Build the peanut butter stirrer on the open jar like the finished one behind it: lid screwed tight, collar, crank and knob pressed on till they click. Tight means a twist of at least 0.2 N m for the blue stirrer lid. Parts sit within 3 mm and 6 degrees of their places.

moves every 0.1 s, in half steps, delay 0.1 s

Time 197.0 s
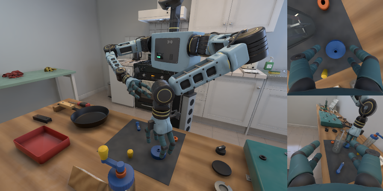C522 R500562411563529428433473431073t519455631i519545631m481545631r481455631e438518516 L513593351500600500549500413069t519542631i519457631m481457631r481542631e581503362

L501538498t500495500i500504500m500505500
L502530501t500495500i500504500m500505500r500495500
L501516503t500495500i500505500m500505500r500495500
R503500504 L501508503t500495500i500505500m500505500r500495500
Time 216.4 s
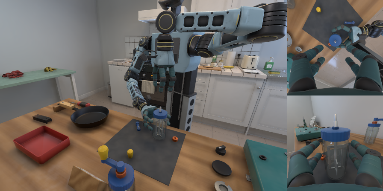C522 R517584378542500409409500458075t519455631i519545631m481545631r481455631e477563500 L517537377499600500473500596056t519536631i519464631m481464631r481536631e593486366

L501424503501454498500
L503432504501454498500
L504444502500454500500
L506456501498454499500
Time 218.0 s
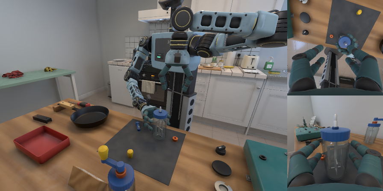C522 R517584378542500409409500458075t519455631i519545631m481545631r481455631e477563500 L529542371500600500402500519056t519536631i519464631m481464631r481536631e606493368

L531572491500454500500
L529572490500454500500
L527576491500452500500
L523578493498454499500
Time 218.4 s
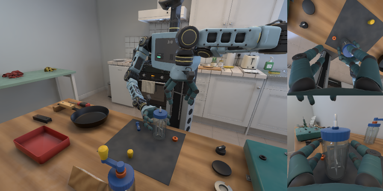C522 R517584378542500409409500458075t519455631i519545631m481545631r481455631e477563500 L534555368500600501400500491056t519536631i519464631m481464631r481536631e611499370

L518586495498454499500
L515592496498454499500
L510600498500454500500
L506604501500454500500
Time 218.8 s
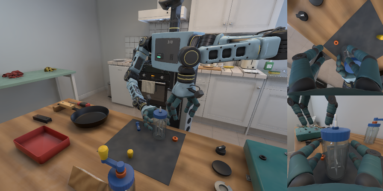C522 R517584378542500409409500458075t519455631i519545631m481545631r481455631e477563500 L537571367500600500407500464056t519536631i519464631m481464631r481536631e612502370

L504606502500454500500
L503602504499458502500
Re501498498 L500584504499464502500e478518490
L500562504497474501500
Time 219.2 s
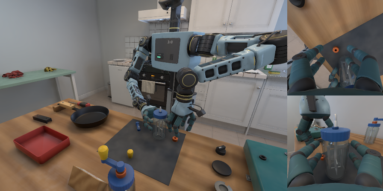C522 R517584378542500409409500458075t519455631i519545631m481545631r481455631e477563500 L537589367500600501419501442056t519536631i519464631m481464631r481536631e608504368

L500536504499484502500
L501516503
hold
hold
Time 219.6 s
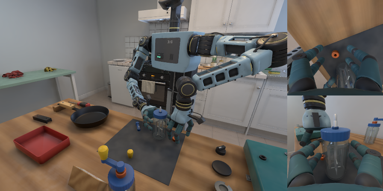C522 R517584378542500409409500458075t519455631i519545631m481545631r481455631e477563500 L537593367500600500423500436056t519536631i519464631m481464631r481536631e607506368

hold
L499518502t500488500i500512500m500512500r500488500
L500534500498500499500
L500536500t500488500i500512500m500512500r500488500
L499524502t500489500i500512500m500512500r500487499
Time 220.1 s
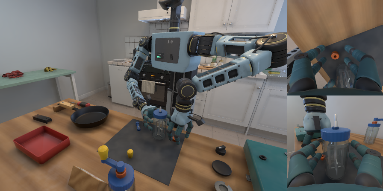C522 R517584378542500409409500458075t519455631i519545631m481545631r481455631e477563500 L537597367500600500423500436037t519526631i519472631m481473631r481528632e605507367

Lt500498500i500504499m500504499r500495499
L501502503500500500500t500495499i500509498m500509498r500490498
Lt500499500i500501500m500501500r500499500
Lt500496499i500505499m500506499r500495499
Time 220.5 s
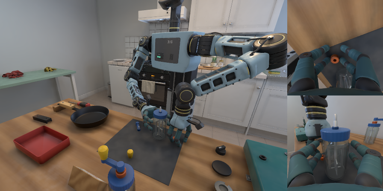C522 R517584378542500409409500458075t519455631i519545631m481545631r481455631e477563500 L537599367500600500423500436022t519519630i519481630m481481630r481518630e604507367

Lt500495499i500508498m500509498r500492498
Lm500509497r500491497
Lt500496499m500509497r500491497
L501496503i500503499
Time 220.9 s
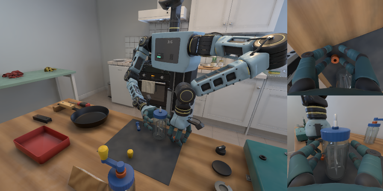C522 R517584378542500409409500458075t519455631i519545631m481545631r481455631e477563500 L537599367500600500423500436010t519514629i519488629m481483631r481518631e604507367

L501480503
L501460503500502500500
L501432503500510500500
L500410504500516500500
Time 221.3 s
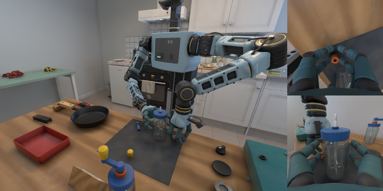C522 R517584378542500409409500458075t519455631i519545631m481545631r481455631e477563500 L537595367500600500423500436007t519513629i519490628m481483630r481518631e607506368

L498392504500522500500
L498382504500524500500
L496378505500528500500
L487380509501530498500
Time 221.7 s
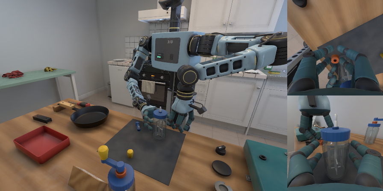C522 R517584378542500409409500458075t519455631i519545631m481545631r481455631e477563500 L537577367499600500416499446007t519513629i519490628m481483630r481518631e612504370

L467392517501532498500
L447406527501532498500e446464478
L424436537501530498500e421458471
L416464541500526500500e411458472
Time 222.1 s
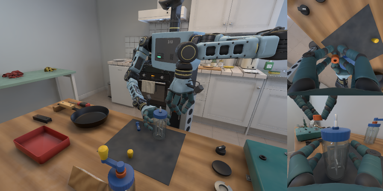C522 R517584378542500409409500458075t519455631i519545631m481545631r481455631e477563500 L531559369500600500407500463007t519513629i519490628m481483630r481518631e605499367

L424484537500520500500e419470479
L441494529500514500500
L466496519
L486498511
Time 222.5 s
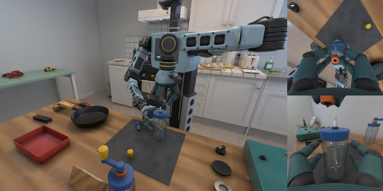C522 R516584378542500409409500458075t519455631i519545631m481545631r481455631e477563500 L519557375501600500404501474007t519513629i519490628m481483630r481518631e593495364

hold
hold
hold
hold
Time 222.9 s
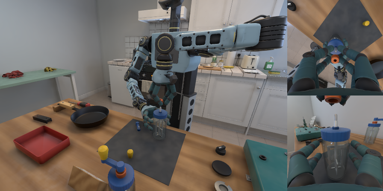C522 R517584378542500409409500458075t519455631i519545631m481545631r481455631e477563500 L518556376500600500403500474007t519513629i519490628m481483630r481518631e593494364

L502510492
L502520483
L503526484
L502524492
L500522500
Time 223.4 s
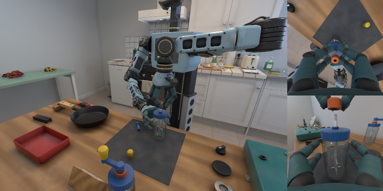C522 R517584378542500409409500458075t519455631i519545631m481545631r481455631e477563500 L518560373500600500403501474007t519513629i519490628m481483630r481518631e593496364

L501522503
L500518504
L501514503
L501510503
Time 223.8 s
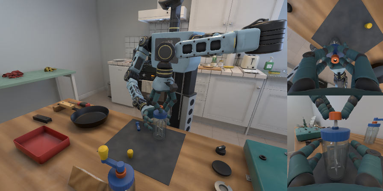C522 R517584378542500409409500458075t519455631i519545631m481545631r481455631e477563500 L518564373500600500403500474007t519513629i519490628m481483630r481518631e593497364

L501508503
L501508503
L500508504
L500508504
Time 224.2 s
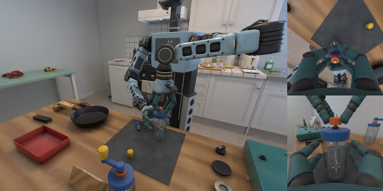C522 R517584378542500409409500458075t519455631i519545631m481545631r481455631e477563500 L518565373500600500403500474007t519513629i519490628m481483630r481518631e593497364

L500506504
L501504503
hold
hold
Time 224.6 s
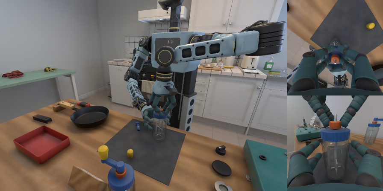C522 R517584378542500409409500458075t519455631i519545631m481545631r481455631e477563500 L518567373500600500403500474007t519513629i519490628m481483630r481518631e593498364

hold
hold
L500496504t500503501i500497501m500505498r500495498
Lt500508502i500491503m500498500r500501500
L501494503t500511502i500487503m500494501r500506501
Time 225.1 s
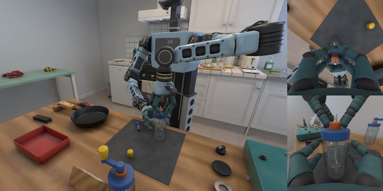C522 R517584378542500409409500458075t519455631i519545631m481545631r481455631e477563500 L518567373500600500403500474009t519514629i519489628m481482630r481518631e593498364

L499486502i500488502m500493500
L499476502r500505501
L499478502m500497500r500503500
Li500499500r500501500
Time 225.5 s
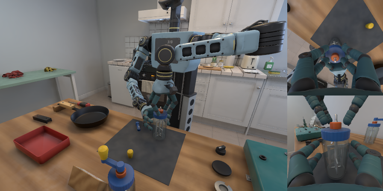C522 R517584378542500409409500458075t519455631i519545631m481545631r481455631e477563500 L518564373500600500403500474031t519524631i519477631m481476631r481523631e593497364

hold
hold
hold
Lt500488500i500512500m500511500r500487500
L501500503
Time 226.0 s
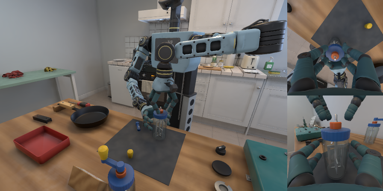C522 R517584378542500409409500458075t519455631i519545631m481545631r481455631e477563500 L518563373500600500403500474028t519522631i519478631m481477631r481522632e593497364

Lt500492500m500511500r500492500
L501502503t500492497i500512496m500512496r500487495
L501504503t500498500i500502500m500504500r500498500
L501508503t500491497i500512495m500512495r500486494
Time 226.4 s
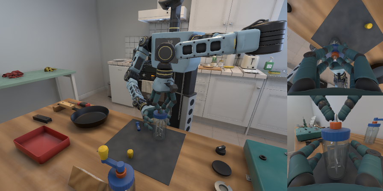C522 R517584378542500409409500458075t519455631i519545631m481545631r481455631e477563500 L518564373500600500403500474003t519510630i519491629m481490629r481509630e593497364

L500514504t500485493i500522488m500522488r500476487
L501522503t500502501i500497501m500498501r500503501
L501528503i500493503m500496502
L502534501t500505502m500495503r500507503
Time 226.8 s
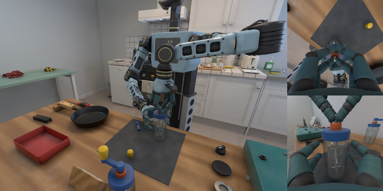C522 R517584378542500409409500458075t519455631i519545631m481545631r481455631e477563500 L518565373500600500403500474001t519509630i519492629m481492628r481507628e593498364

L502534501m500494504r500507504
L502530501m500494505r500508505
L500520500m500493505r500509505
L500506500m500492506r500509506
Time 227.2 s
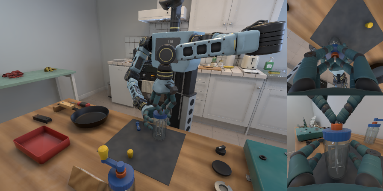C522 R517584379542500409409500458075t519455631i519545631m481545631r481455631e477563499 L518565373499600501403499474007t519512631i519488631m481492628r481508628e593498364

L500498500m500491506r500510506
L500494500m500490506r500510506
L502494501r500510504
Lm500492504r500503501
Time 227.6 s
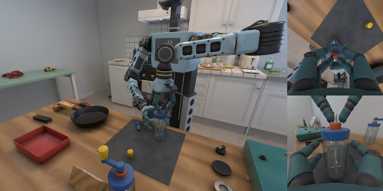C522 R516585378542500409409500458075t519455631i519545631m481545631r481455631e477563499 L518564373500600501403500474007t519512631i519488631m481488632r481516634e593498364

Lr500496498
Lm500494501r500494497
hold
L501502503m500496500
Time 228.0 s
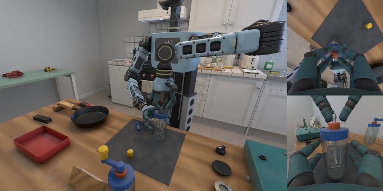C522 R517584378542500409409500458075t519455631i519545631m481545631r481455631e477563500 L518563373500600500403500474007t519512631i519488631m481485633r481513632e593497364

R497498507 Lt500508500i500492500m500489499r500507499
R491496522 L501500503t500516500i500485500m500480498r500515499
R481492544 L500492504t500514500i500486500m500478498r500514500
R468486571 L499470506m500493498
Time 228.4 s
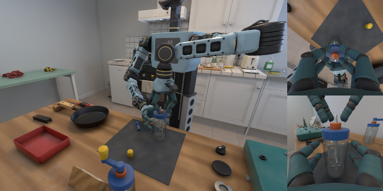C522 R515584381542501409409500458075t519455631i519545631m481545631r481455631e475563503 L518564372500600500403500474031t519524631i519477631m481470632r481523631e593497364

R458478591 L489456514499502502500m500502499e493478501
R453470602 L460462536m500506500
R453460606 L431478560500504500500
R451452605 L410496576500504500500
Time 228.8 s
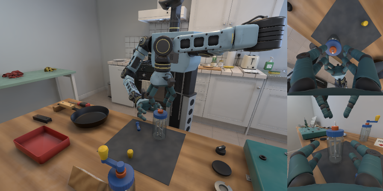C522 R508580397541501409409500459075t519455631i519545631m481545631r481455631e466561519 L513558377500600500403500475037t519527631i519473631m481472631r481527631e587494364

R453444602 L402512583500504500500
R456434599 L404536583500506500500m500501500
R461428594 L418560573
R462426588 L442590554499506502500e413526515
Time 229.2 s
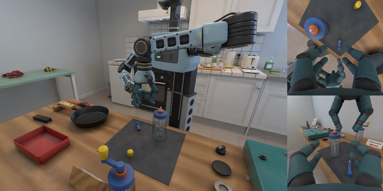C522 R500569414541501409409500459075t519455631i519545631m481545631r481455631e458552536 L496563390501600500402501478038t519527631i519473631m481473631r481527631e567493365

R467430577 L466612533
R475442561 L486624515501504503500
R484458543 L497620505
R491476522 L504600502501502503500
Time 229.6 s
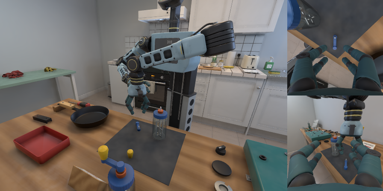C522 R495559425541501409409500459075t519455631i519545631m481545631r481455631e454543548 L491582395501600500402501481038t519527631i519473631m481473631r481527631e557501367

R497488510 L504574500
L504542500
hold
hold
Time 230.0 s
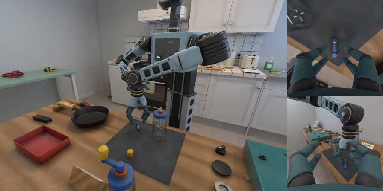C522 R494558426542500409409500458075t519455631i519545631m481545631r481455631e454541549 L492591395500600500402500481038t519527631i519473631m481473631r481527631e556505367

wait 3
R502500501 L503500499
hold
R503500499 L503500499
L503500499
R502500501
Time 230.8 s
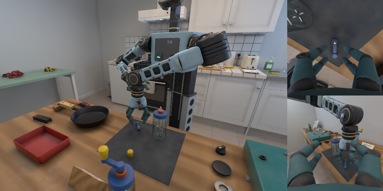C522 R494558426542500409409500458075t519455631i519545631m481545631r481455631e454541549 L492592394500600500402500481038t519527631i519473631m481473631r481527631e556505367

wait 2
L502518501500502500500t500498500i500502500m500503500r500497500
L502538501t500495500i500505500m500506500r500495500
L502544501r500495500
L502534501t500495500i500505500m500506500r500495500
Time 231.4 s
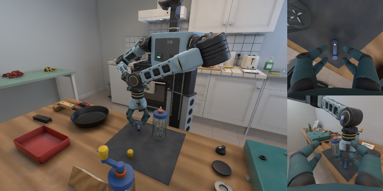C522 R494558426542500409409500458075t519455631i519545631m481545631r481455631e454541549 L492596394500600500402500482032t519524631i519476631m481476631r481524631e555508367

L502520501t500495500i500505500m500506500r500495500
Lt500495500i500505500m500506500r500495500
Lt500495500i500505500m500506500r500495500
Lt500495500i500505500m500506500r500495500
